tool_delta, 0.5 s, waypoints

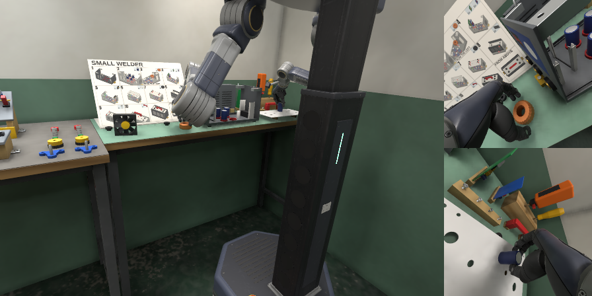R 357 216 1420, 40 90 16, -31 -3 95, 21, tips 15 27 124, 25 65 126, 7 61 125, -10 43 55, -22 41 51. L -144 251 1032, 0 100 0, 55 0 -84, 66, tips 15 -6 124, 23 -88 126, 6 -87 125, -10 -40 66, -21 -39 59. Base. Camera 1104, 2 34 94, 100 -5 0

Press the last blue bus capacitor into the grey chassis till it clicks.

R500500500500500500515t500490500i500509500m500512500r500499502l501499501 L500500500500500500501t500500500i500500500m500500500r500500500l500500500
